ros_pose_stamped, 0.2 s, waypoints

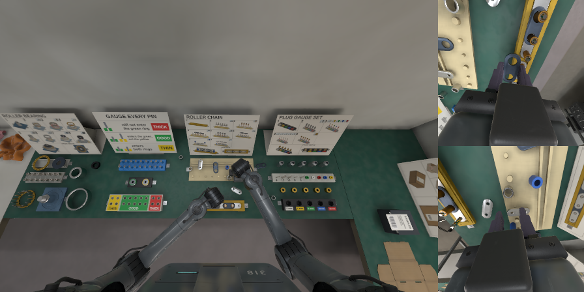R 365 -99 84, 0 0 -100, 100 0 0, 36. L 238 21 89, 0 0 -100, -100 0 0, 32. Base. Head 0 69. Camera 216 0 950, 36 0 -93, 0 -100 0
right_pose: {position: {x: 0.3648, y: -0.0993, z: 0.0837}, orientation: {x: 0.706, y: 0.708, z: -0.001, w: 0.000}}
right_gripper: {position: 0.0361}
left_pose: {position: {x: 0.2381, y: 0.0214, z: 0.0891}, orientation: {x: -0.708, y: 0.707, z: -0.002, w: 0.000}}
left_gripper: {position: 0.0320}
base: {forward: 0.0000, left: 0.0000, turn_left: 0.000}
head: {pan: 0.000, tilt: 1.198}

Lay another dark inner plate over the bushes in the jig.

left_pose: {position: {x: 0.2112, y: 0.0224, z: 0.0851}, orientation: {x: -0.708, y: 0.707, z: -0.002, w: -0.001}}
left_gripper: {position: 0.0241}
base: {forward: 0.0000, left: 0.0002, turn_left: 0.000}
